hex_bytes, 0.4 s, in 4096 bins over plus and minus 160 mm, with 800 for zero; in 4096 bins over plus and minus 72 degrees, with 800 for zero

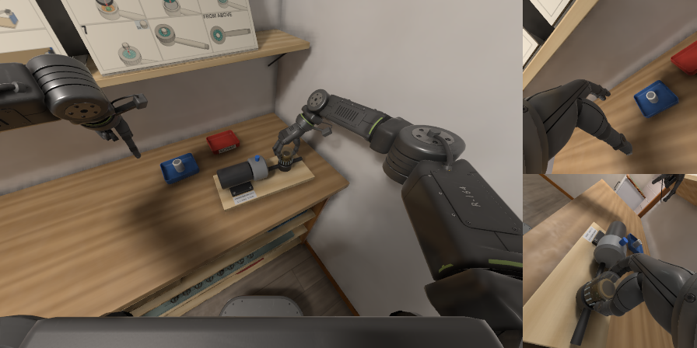R 94 452 467, 0 100 0, -97 0 -24, 45, tips 12 10 104, 20 68 105, 5 67 105, -9 35 47, -18 35 43. L -334 299 345, 1 100 0, 63 -1 -78, 81, tips 13 11 103, 20 -89 104, 5 -90 105, -8 -34 56, -18 -33 50. Base. Head 0 50. Camera 544, 0 77 63, 100 0 0

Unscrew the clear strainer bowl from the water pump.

8007F88017F88017BF61180873081780B8A080E7FD88281A80F7FE8038008008008018087FC800800800000800800800800800800800800800800800800800800800800800800800800
